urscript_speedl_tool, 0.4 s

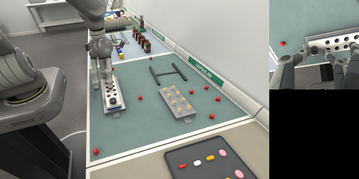R -156 347 537, 0 100 0, 1 0 -100, 19, tips 0 -21 174, 30 109 168, 0 21 177, -30 108 170. Base. Camera 407, -4 65 76, 100 6 0

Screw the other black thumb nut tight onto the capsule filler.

speedl(in_tool([0.001, 0.000, 0.000, 0.00, 0.01, 0.70]), a=5)
rq_move(249)
set_thumb([0.000, 0.000, 0.000])
set_index([0.000, -0.024, 0.014])
set_middle([0.000, 0.000, 0.002])
set_ring([0.000, -0.004, 0.003])
set_base([0.000, 0.000, 0.000])
